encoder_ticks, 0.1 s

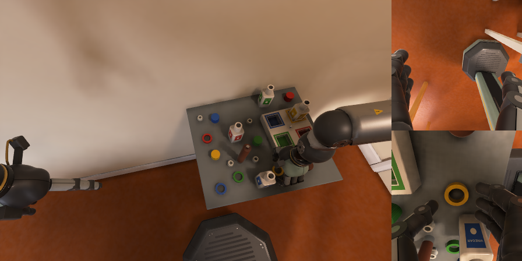R joints 103 47 -123 130 -66 -8 -14, 382 -219 41, 0 0 -100, -100 -5 0, 53, tips 0 -36 145, 23 34 146, 0 35 146, -23 34 146. L joints -10 132 15 123 -65 34 -130, 411 380 278, 0 0 -100, 0 -100 0, 126, tips 0 76 145, 23 -74 147, 0 -74 147, -23 -74 147. Torso joints 692. Base. Camera 295 65 707, 41 -4 -91, -22 -97 -6
3223,2582,645,3526,1301,1957,1887,53,0,-36,145,23,34,146,0,35,146,-23,34,146,1934,3547,2215,3450,1305,2434,571,126,0,76,145,23,-74,147,0,-74,147,-23,-74,147,692,0,0,2048

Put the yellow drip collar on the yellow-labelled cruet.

3214,2581,642,3519,1307,1950,1881,53,0,-36,145,23,34,146,0,35,146,-23,33,146,1934,3547,2215,3450,1305,2434,571,126,0,76,145,23,-74,147,0,-74,147,-23,-74,147,692,0,0,2048
